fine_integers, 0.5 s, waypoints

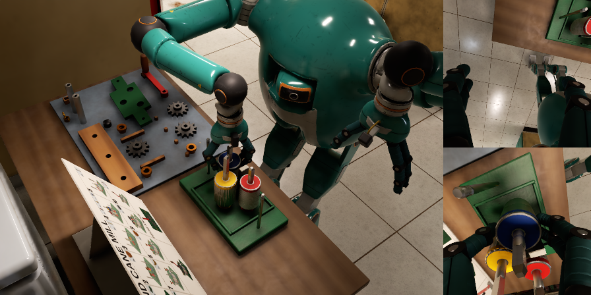R 405 31 120, 0 1 -100, -90 44 0, 51, tips 0 -34 145, 12 34 146, -12 35 146. L 324 333 305, 0 0 -100, 0 -100 0, 126, tips 0 75 145, 12 -74 147, -12 -74 147. Base. Camera 926 521 928, -49 -48 -73, -72 70 2
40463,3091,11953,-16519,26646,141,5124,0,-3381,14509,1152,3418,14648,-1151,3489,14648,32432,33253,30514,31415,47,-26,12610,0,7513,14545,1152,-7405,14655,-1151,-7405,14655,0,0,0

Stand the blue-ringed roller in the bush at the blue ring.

40429,3104,11718,-16512,26635,166,4775,0,-3440,14507,1151,3474,14695,-1152,3544,14695,32344,33249,30562,31414,49,-8,12610,0,7513,14545,1151,-7405,14655,-1152,-7405,14655,4,-1,0
